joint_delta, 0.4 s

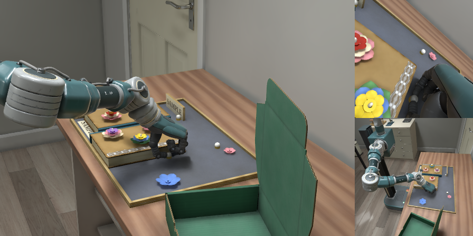R joints 83 74 -103 112 49 -47 57, 525 -294 833, 0 0 -100, 100 0 0, 2, tips 17 34 106, 18 58 108, 6 44 68, -9 40 60, -21 40 54. Torso joints 649. Base. Camera 12 -1523 1530, 37 84 -40, 92 -40 -1

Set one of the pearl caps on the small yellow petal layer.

R521510516513535474474499t501507497i501493496m500500497r500501497l500501498
